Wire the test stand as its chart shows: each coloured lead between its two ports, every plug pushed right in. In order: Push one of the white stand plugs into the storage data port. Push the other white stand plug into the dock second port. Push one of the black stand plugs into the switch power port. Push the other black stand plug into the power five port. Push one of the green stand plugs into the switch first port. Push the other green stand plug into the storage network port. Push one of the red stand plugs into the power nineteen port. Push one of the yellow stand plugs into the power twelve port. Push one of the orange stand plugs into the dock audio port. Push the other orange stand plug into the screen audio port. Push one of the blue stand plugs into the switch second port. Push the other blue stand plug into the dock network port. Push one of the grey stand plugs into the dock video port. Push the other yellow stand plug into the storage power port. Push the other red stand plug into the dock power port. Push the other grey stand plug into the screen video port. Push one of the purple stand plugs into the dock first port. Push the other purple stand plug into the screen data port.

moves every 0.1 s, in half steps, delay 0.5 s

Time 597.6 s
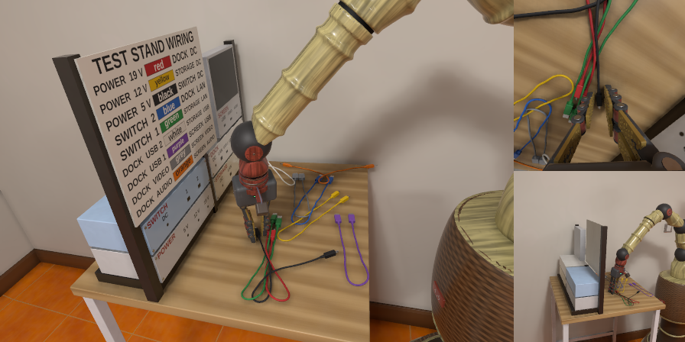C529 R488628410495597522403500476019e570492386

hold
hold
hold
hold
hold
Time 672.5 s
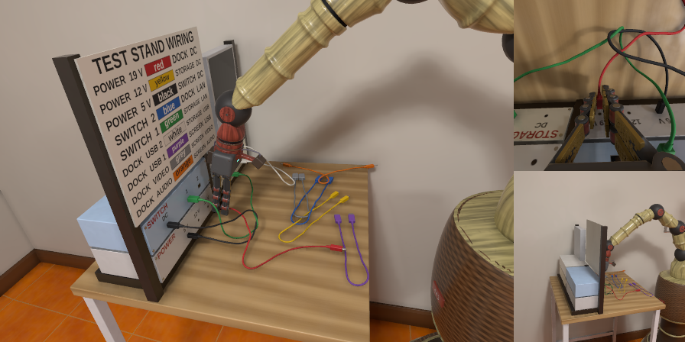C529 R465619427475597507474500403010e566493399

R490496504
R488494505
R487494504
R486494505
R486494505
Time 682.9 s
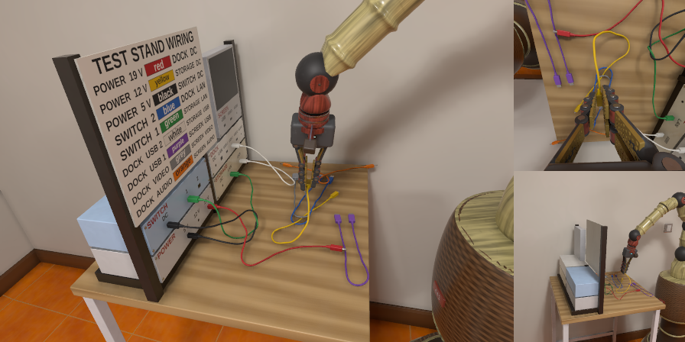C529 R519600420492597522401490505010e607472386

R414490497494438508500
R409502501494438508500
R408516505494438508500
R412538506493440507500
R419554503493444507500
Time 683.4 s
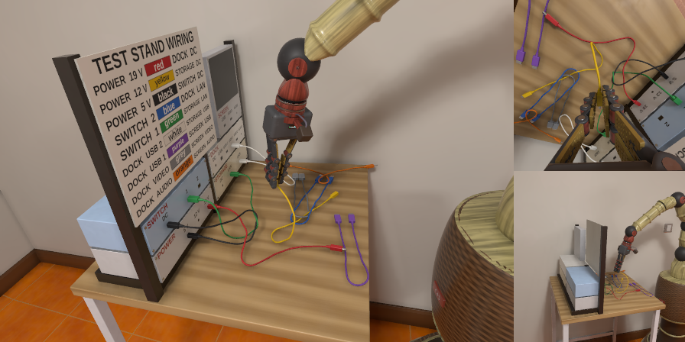C529 R498594416476597510414484452010e600472388

R435564499494452505500
R452566494494464505500
R466560492496478504500
R476552492
R486538494
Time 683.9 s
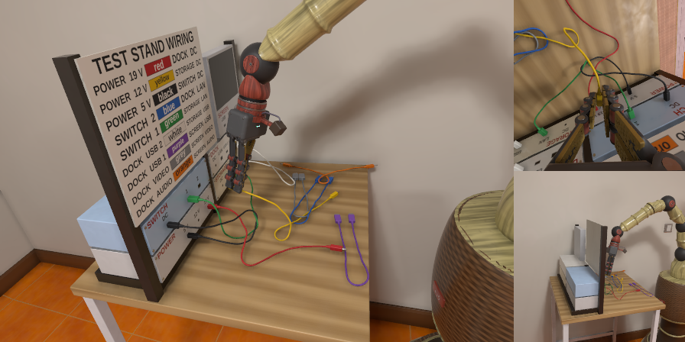C529 R475598416472596489453477415010e580483397

R492526494
R497514497
hold
hold
hold
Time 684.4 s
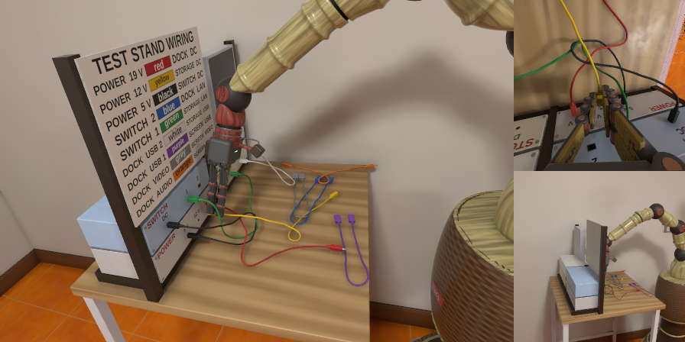C529 R463614414474594479474473407010e567494401

R500496500
R496496501
R491496502500498500500
R489496502
R490496501
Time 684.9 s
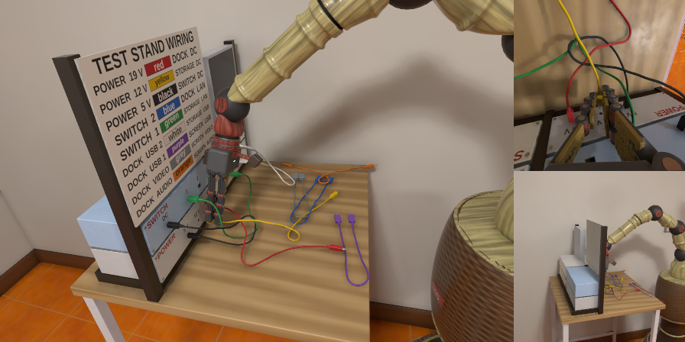C529 R463617414474594480474473408010e566495401

R493496501
R494496503
R494496503
R494496503
R491496502
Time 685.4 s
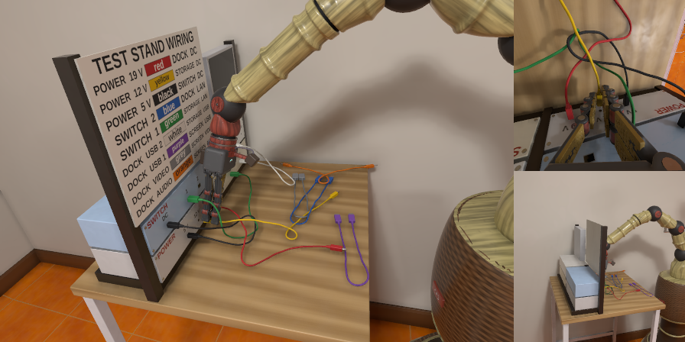C529 R460617414474594479474473407010e564496402

R490496504
R488494505
R486494505
R486494505
R484494506
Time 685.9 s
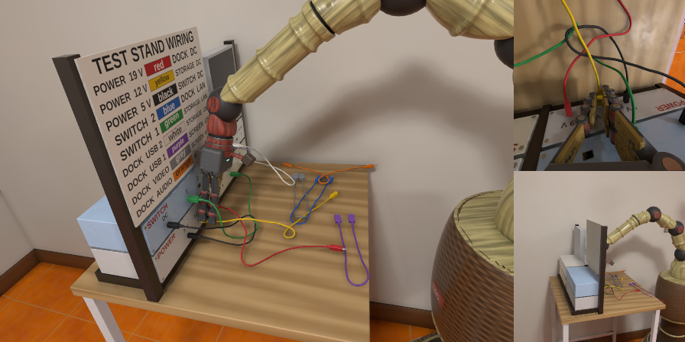C529 R458617415475594479474473407010e563498402

R484494506
R488494505
R486492505
R481492506
R480492507
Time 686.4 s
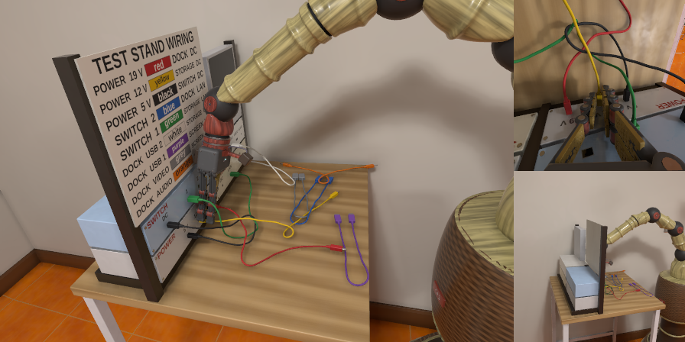C529 R457617415475595479474473407010e561499403

R478492509
R500498500499500499500
R501496501500500503500
R500498503499500499500
R499498501499500499500
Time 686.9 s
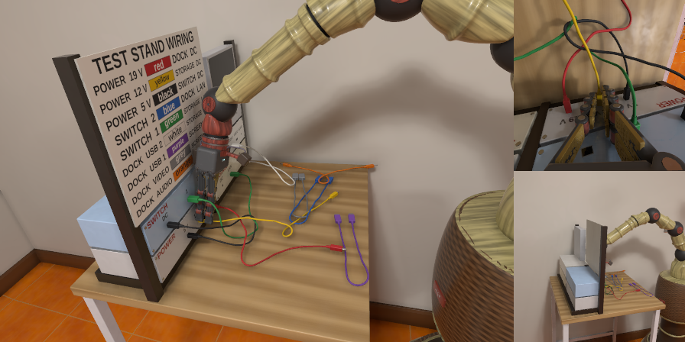C529 R457617415475595479474473407010e560500403

hold
hold
R501498501
hold
hold
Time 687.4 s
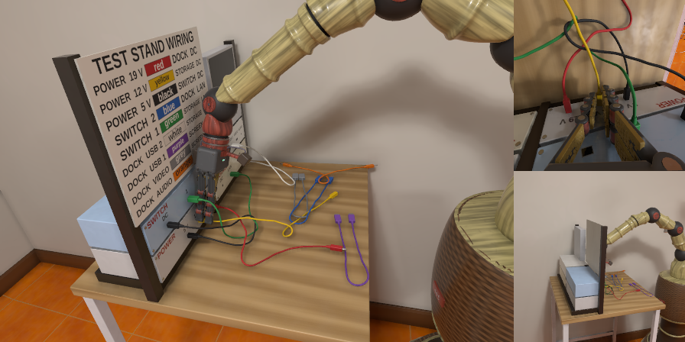C529 R457617415475595479474473407010e561499403

R503496500501500501500
hold
hold
hold
R503496500500500500510
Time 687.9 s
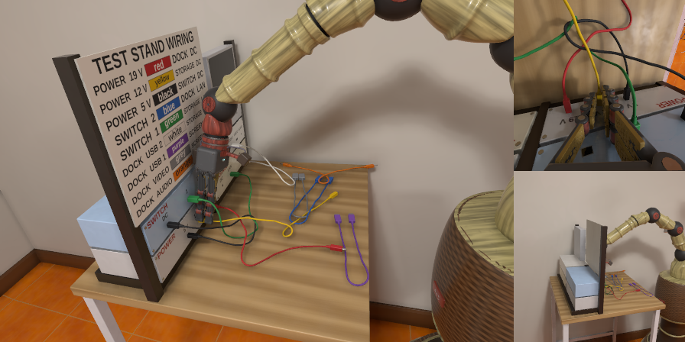C529 R457617415475595479474473407010e561499403

hold
hold
hold
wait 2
R503496500
R511484503499500499500
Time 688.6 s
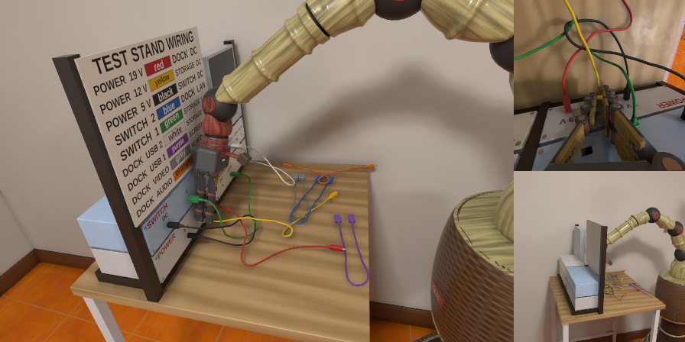C529 R457617415475595479475473407011e561499402

R523468511
R541460531
R559462552500500500497
R577472574
R584480591
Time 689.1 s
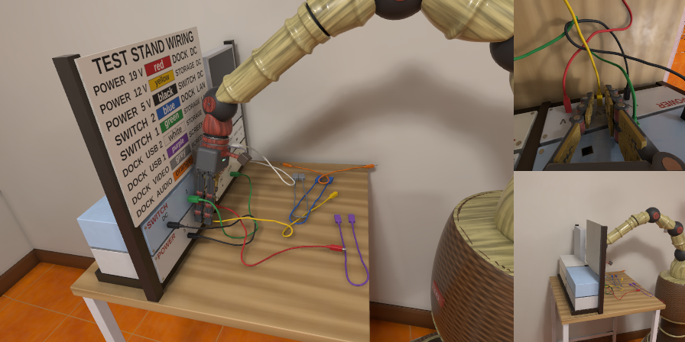C529 R457617415475595479475473407020e561499402

R589486600
R590488604501502499500
R592488603506508497500
R592488600512514495500
R591488596516518494500
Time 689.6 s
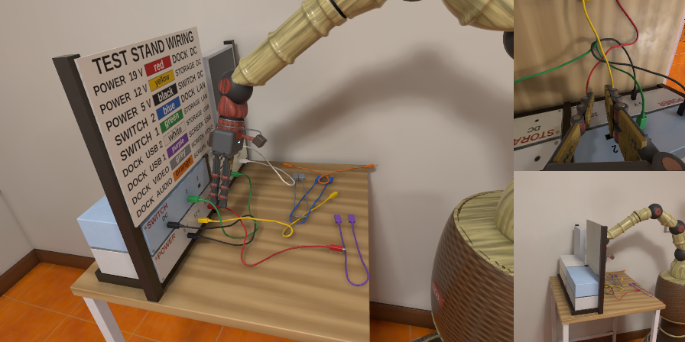C529 R469609425475595479474473407020e571492406

R588488596517522495500
R582496601517524492500
R573504606519524491500
R553520611519524491500
R538532611516522491500
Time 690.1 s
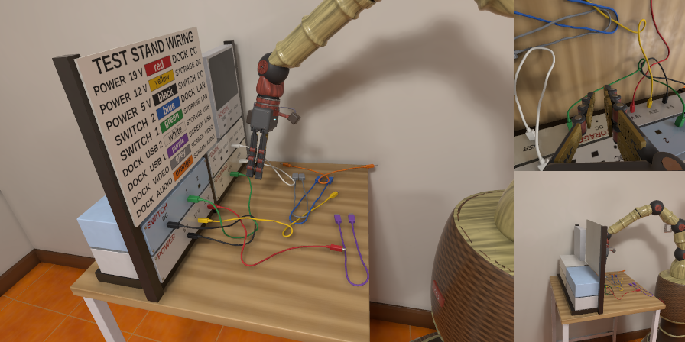C529 R494606454475596484468476408017e587485414

R522540603515518492500
R515542591513516494500
R512544570509512495500
R510544550506508497500
R506540527
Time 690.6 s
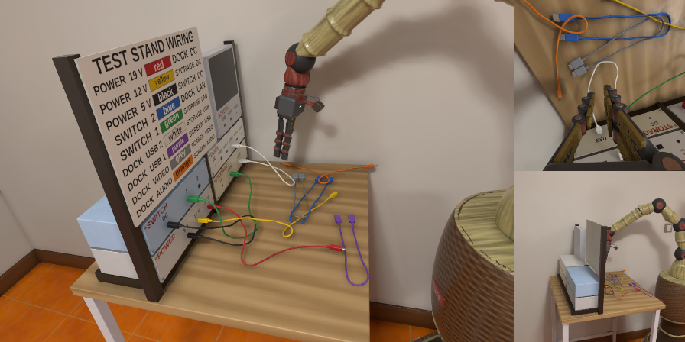C529 R512608481479598503449491415017e592485420

R502532509
R501518499503500500500
R501504499
hold
hold
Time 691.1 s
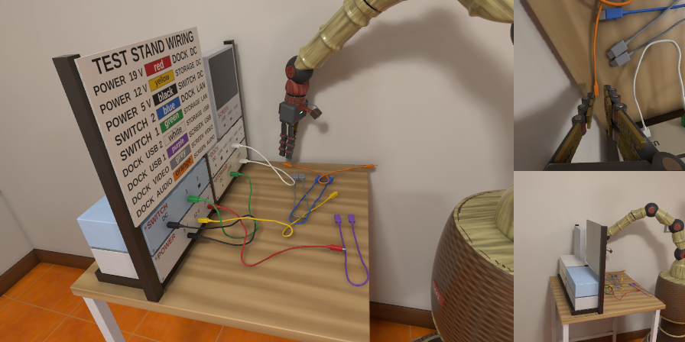C529 R515620500484598511440499420017e587493430

hold
hold
R500496497
hold
R500496497
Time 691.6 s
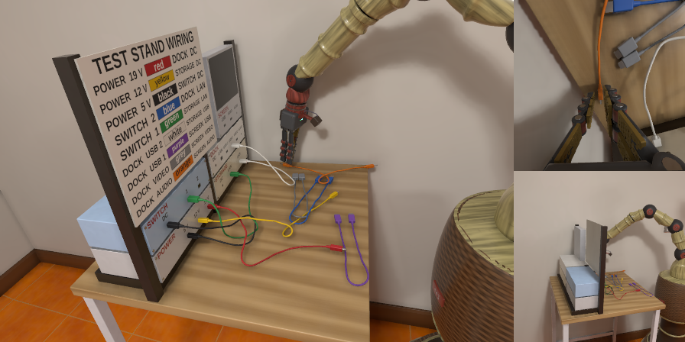C529 R516624501484598512440500420017e586495431

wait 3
R502498496
R503504495500498500500
R505506493
R504508496
R503506497
R503508497
R503506497
R503506497
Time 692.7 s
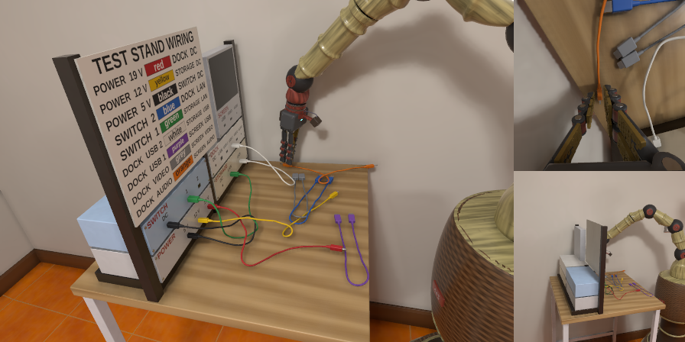C529 R516625500484598512440500420017e586495431

R501504499
R501504499
R500502497
R502502496
R501496499
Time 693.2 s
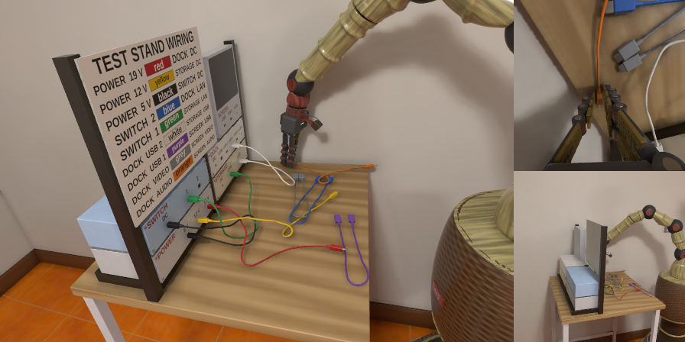C529 R516627500484598512441500420017e585496431

hold
hold
hold
hold
hold
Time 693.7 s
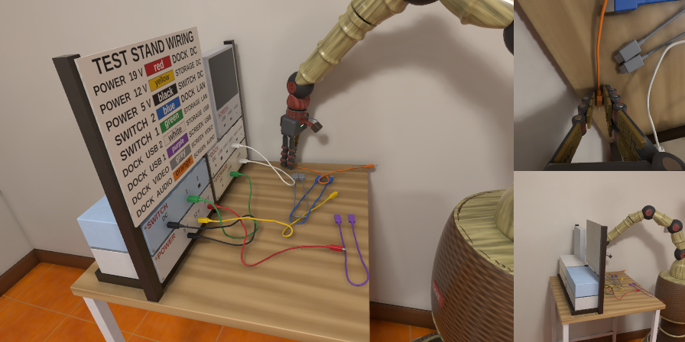C529 R516629500484598512441500420017e585497432

R503496497500500500483
hold
hold
hold
R500496497
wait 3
R501494499
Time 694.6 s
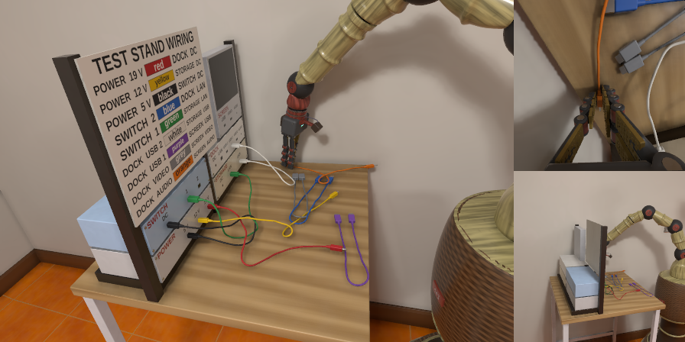C529 R516629500484598511441500420010e585497432

R501482499
R501464499
R500440497
R499420496
R496396496
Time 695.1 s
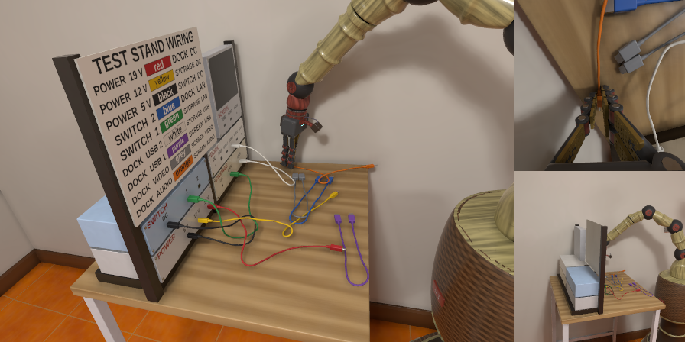C529 R516629500484598511441500420009e585497432

R493382493
R491370490500496500500
R489368488500494500500
R487368488500488500500
R484372488499482499500
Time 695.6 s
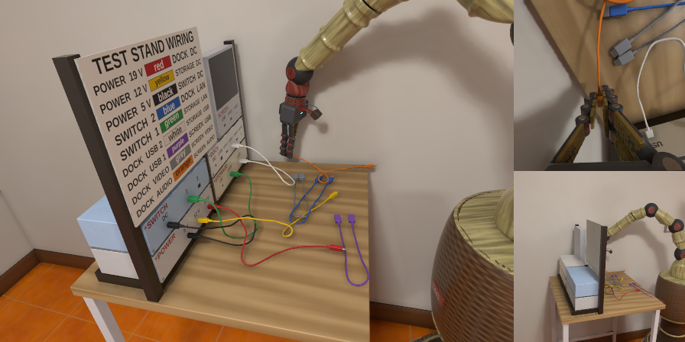C529 R515616500484598512441500420009e588492429

R472398490499476499500
R458436495500474500500
R450506504500474500500
R448566514500474500500
R451592517500478500500
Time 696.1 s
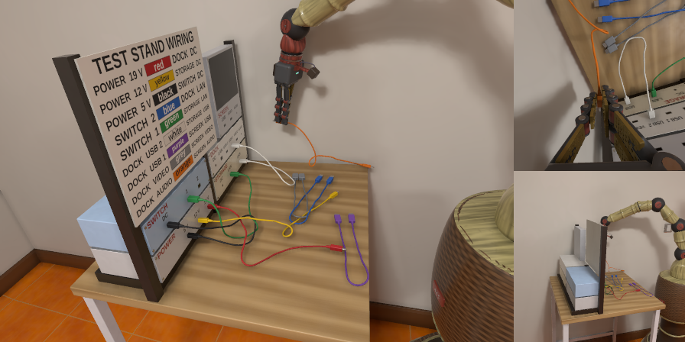C529 R512580497483598511447500415009e595480419

R452582516501482501500
R456558510503488503500
R460544506
R467528505501498501500
R476520503
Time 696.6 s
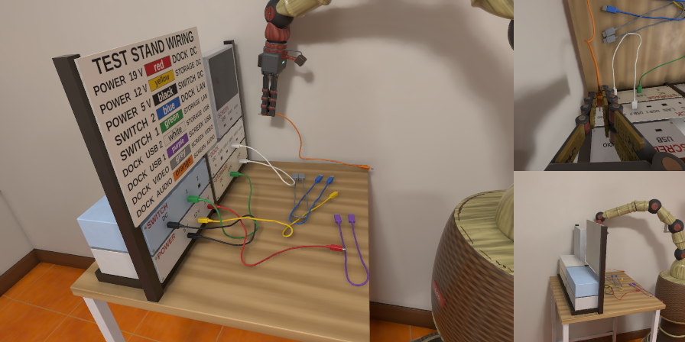C529 R501582499483598506466500406009e588485424

R486508502500498503500
hold
R501494499501500501500
R503494497
hold
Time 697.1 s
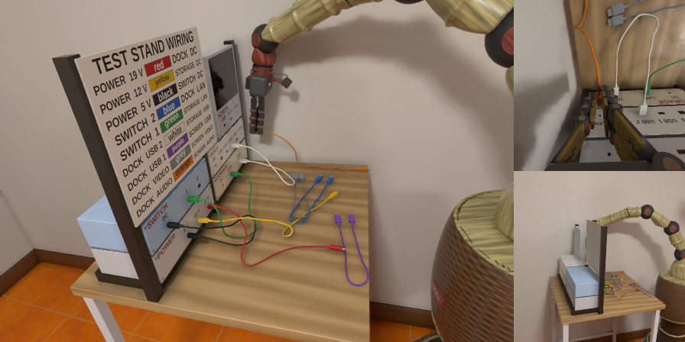C529 R490596502482598505473500404009e577496431

hold
R497498500
R494498503499498499500
R493498501
R493498501
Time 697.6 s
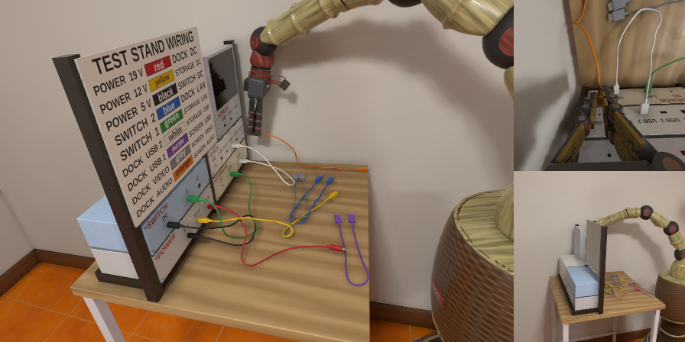C529 R489597502481598506473500404009e577497431

R494496500
R496494501
R494496500
R494498500
R494498500
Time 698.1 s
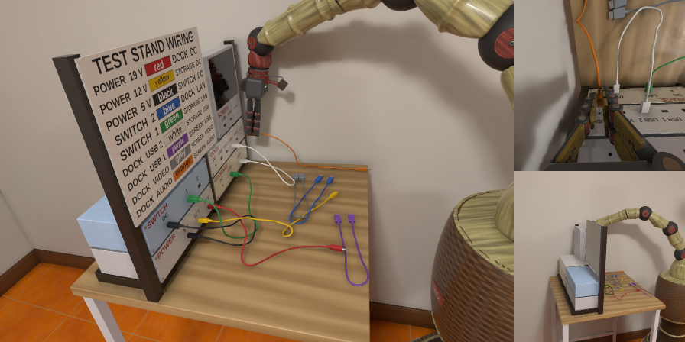C529 R487597503482598505474500403009e575498433

R492498500
R489496502
R487496501
R487496501
R486496502
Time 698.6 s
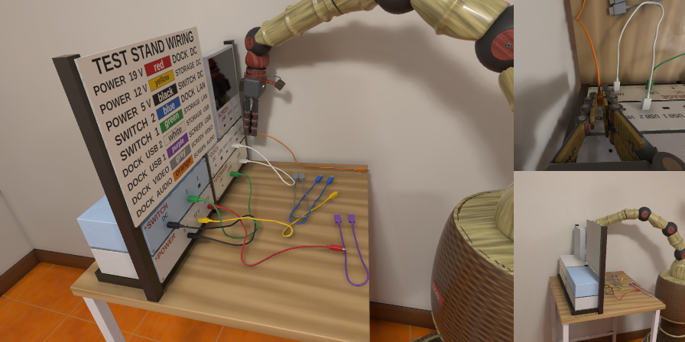C529 R486597504482598505474500403009e574500433

R484496503
R484496503
R487496501
R486494502
R483494502
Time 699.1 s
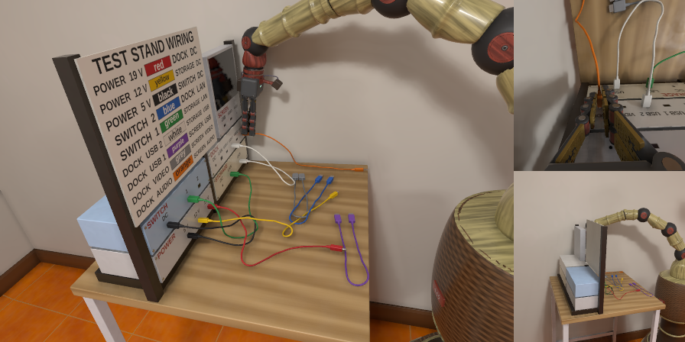C529 R484597504483598504474500403009e572502434

R481494503
R479494503
R477494504
R474492504
R499498499500500500500
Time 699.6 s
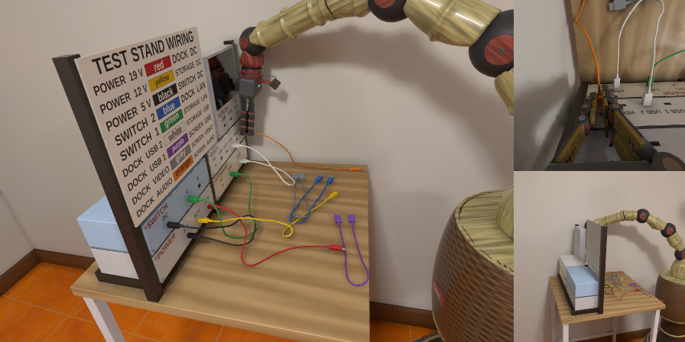C529 R483597504484599504474500403009e571503435

hold
hold
hold
hold
R499496499
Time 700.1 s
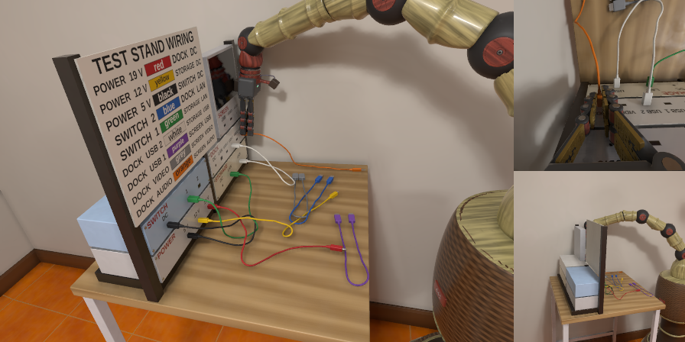C529 R483597504484599504474500403009e570504435

hold
hold
R501496499
hold
hold
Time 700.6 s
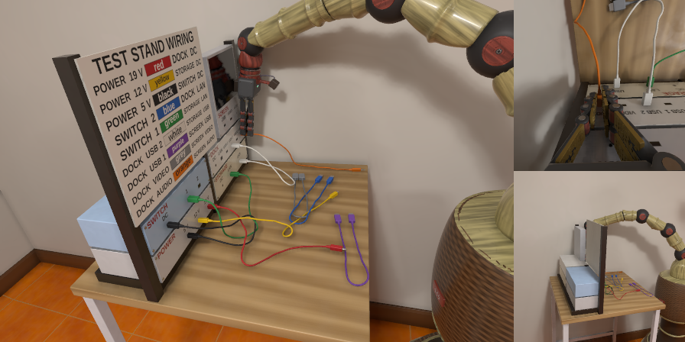C529 R483597504485599504474500403009e570504435

R503496497
R503496497500500500500
hold
hold
R503496497500500500510
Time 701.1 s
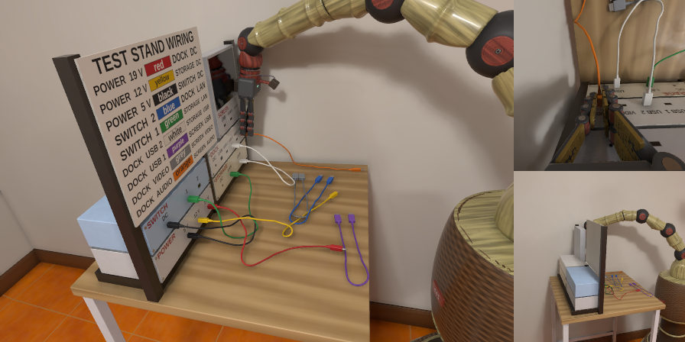C529 R483597504485599504474500403009e571503435

hold
hold
hold
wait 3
R507484496500504500500
R519468494500510500500
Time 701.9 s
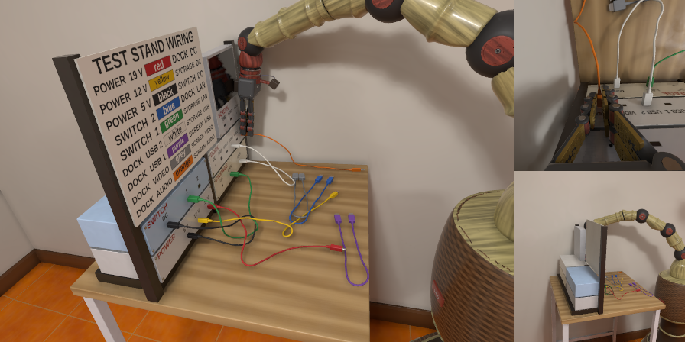C529 R483597504485599504474500403010e571503435

R535462488500524500500
R551470482500544500500
R562484477500562500500
R567494475499574499500
R567502475499580499500
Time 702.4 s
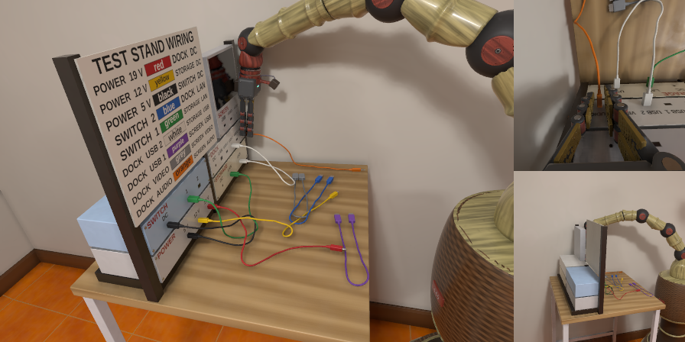C529 R483596504485599504472499404019e572501434

R562506477499582499500
R559506476499584499500
R557504476499584499500
R557506476499582499500
R555508478499582499500
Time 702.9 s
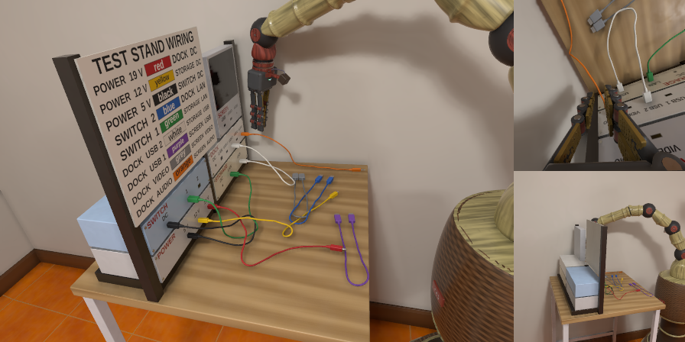C529 R497591499488599510430499428019e582490426

R554508479499584499500
R554510479497584497500
R554512479499584499500
R555514478499584499500
R558514478499582499500
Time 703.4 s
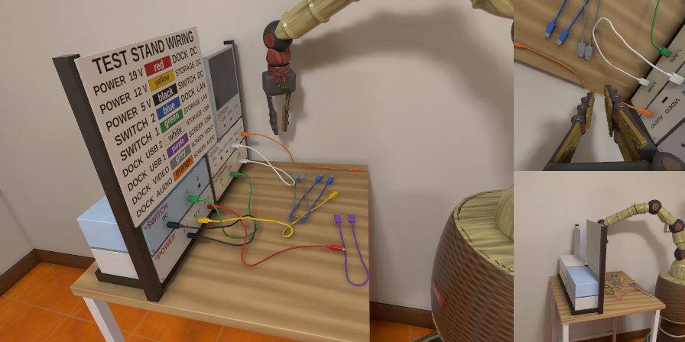C529 R512594494498599515400499494019e588485420

R559516476499582499500
R561518475499580499500
R559516476500574500500
R558514478500564500500
R558516478500554500500
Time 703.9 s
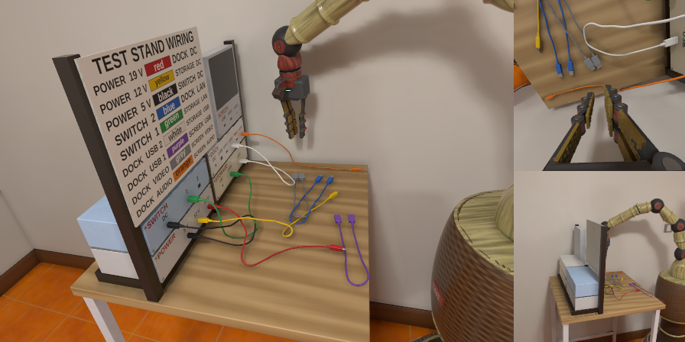C529 R526598489509599511424500564019e591483418

R551514479499536499500
R546512480
R532508485
hold
hold
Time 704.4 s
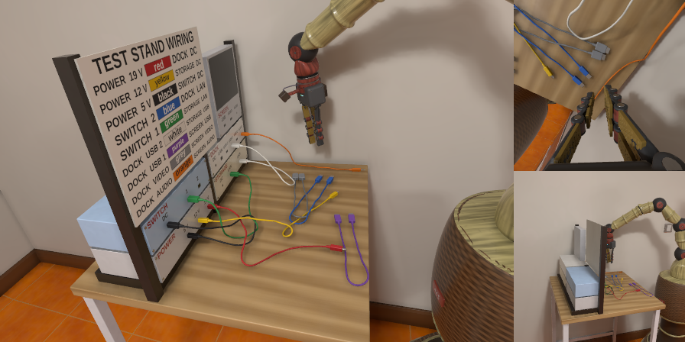C529 R539602483514599504474500596019e596482418

R501496499
hold
hold
hold
hold
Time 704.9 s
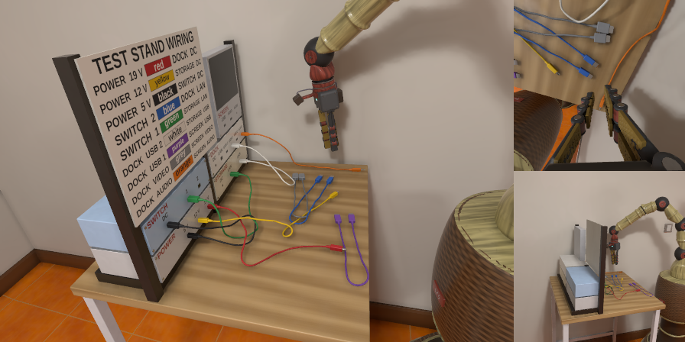C529 R549606480515599501489501599019e600480416

hold
R517504501501504499500
R532514503501508499500
R549526507501516499500
R557534510502522496500
R557540510500528494500
R552542510500528494500
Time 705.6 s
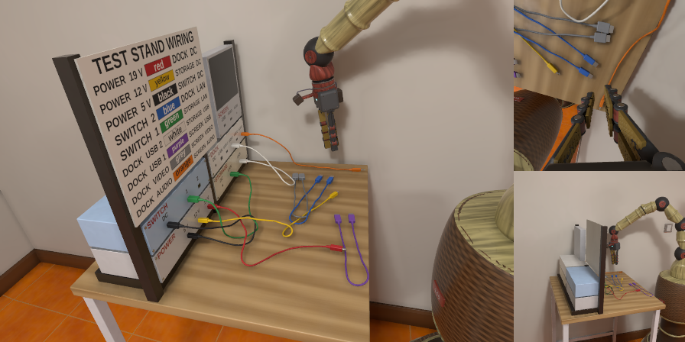C529 R549606480515599501489501599019e600480416

R541542507500522494500
R527540503502516496500
R514532501501510499500
R507522499
R503510497
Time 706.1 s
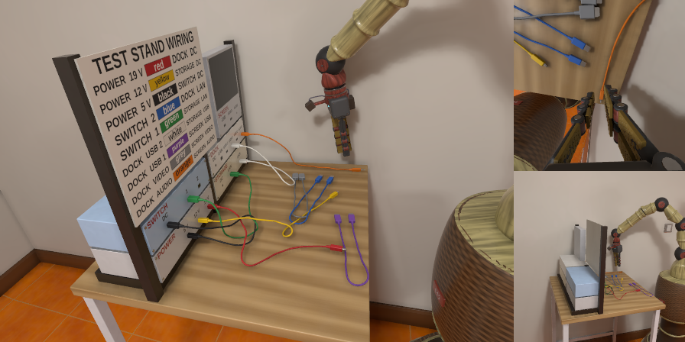C529 R562614482518598498508500600019e602482420

hold
hold
hold
hold
R501498499
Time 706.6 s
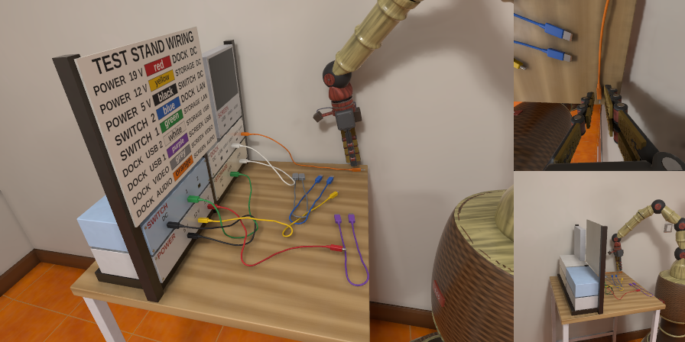C529 R567624483520598496518500598019e601486424

R500498500
hold
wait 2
R503498497
R502502496
R502506496
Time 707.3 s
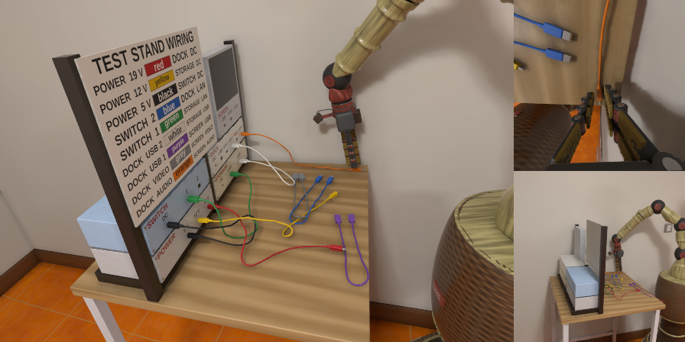C529 R566624483520598497518500598019e600486424

R500508497
R501508499
R501508499
R503506497
R503504497
R501504499
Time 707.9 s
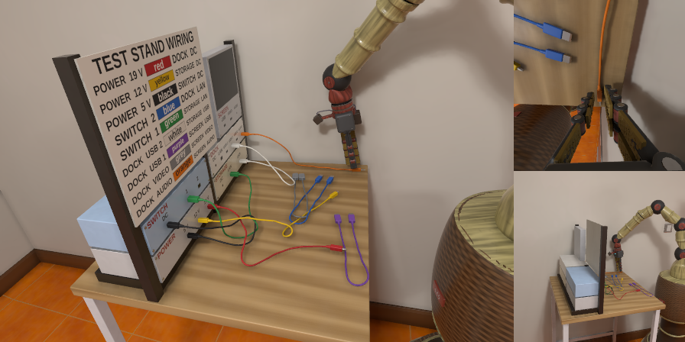C529 R566625483520598497518500598019e600486425

R501504499
R501504499
R501504499
R501496499
hold
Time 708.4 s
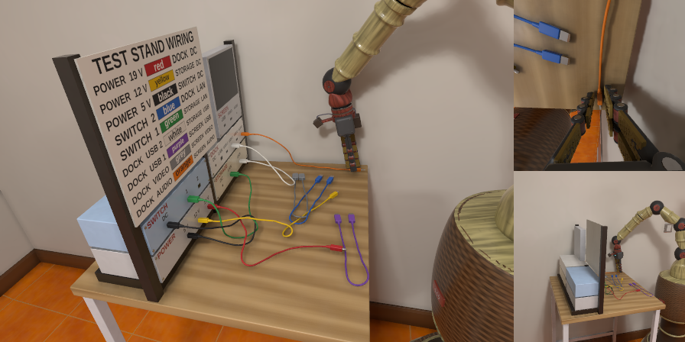C529 R566628483520598497518500598019e599487426

hold
hold
hold
hold
R503496497
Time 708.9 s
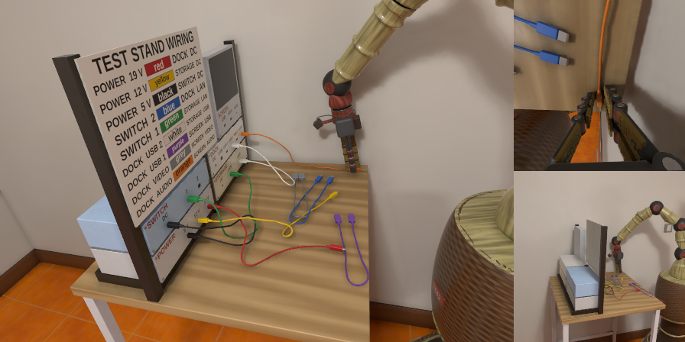C529 R566629483520598497518500598019e599488426

R503496497499500499481
hold
hold
hold
hold
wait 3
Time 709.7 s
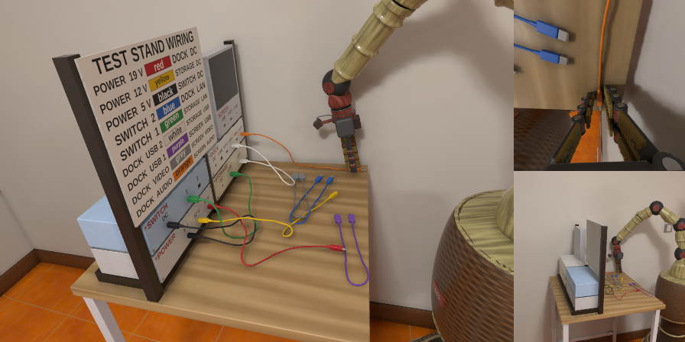C529 R566629483521598496518500598019e599488427

hold
hold
hold
hold
R503494497
R500482497
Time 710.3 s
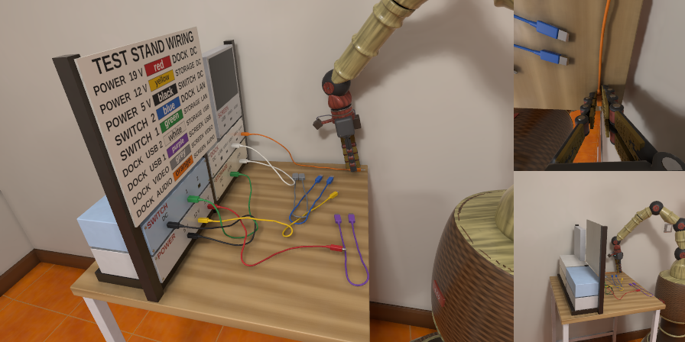C529 R566629483521598496518500598010e599488427

R499464499501498501500
R493442498500486500500
R489428499500470500500
R484418501500454500500
R482414500500444500500
